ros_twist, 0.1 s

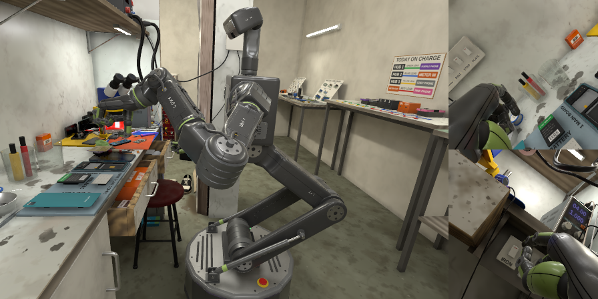R 397 -463 585, 90 13 -42, 42 6 91, 0, tips 33 78 95, 29 110 121, 6 40 64, -10 38 59, -22 38 54. L 453 265 884, 35 0 -94, -93 16 -34, 29, tips 16 -16 107, 16 -77 108, 6 -44 74, -10 -40 66, -21 -39 60. Base. Camera 168 978 1071, -7 -95 -30, -100 6 5

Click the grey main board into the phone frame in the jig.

right_twist: {linear: {x: -0.017, y: 0.000, z: 0.000}, angular: {x: 0.00, y: 0.00, z: 0.00}}
right_gripper: {position: 0.000}
right_thumb: {thumb_x: 0.000, thumb_y: 0.000, thumb_z: 0.000}
right_index: {index_x: 0.000, index_y: 0.000, index_z: 0.000}
right_middle: {middle_x: 0.000, middle_y: 0.000, middle_z: 0.000}
right_ring: {ring_x: 0.000, ring_y: 0.000, ring_z: 0.000}
right_little: {little_x: 0.000, little_y: 0.000, little_z: 0.000}
left_twist: {linear: {x: 0.000, y: 0.000, z: 0.000}, angular: {x: 0.00, y: 0.00, z: 0.00}}
left_gripper: {position: 0.029}
left_thumb: {thumb_x: 0.000, thumb_y: 0.000, thumb_z: 0.000}
left_index: {index_x: 0.000, index_y: 0.000, index_z: 0.000}
left_middle: {middle_x: 0.000, middle_y: 0.000, middle_z: 0.000}
left_ring: {ring_x: 0.000, ring_y: 0.000, ring_z: 0.000}
left_little: {little_x: 0.000, little_y: 0.000, little_z: 0.000}
cmd_vel: {linear: {x: 0.000, y: 0.000}, angular: {z: 0.00}}
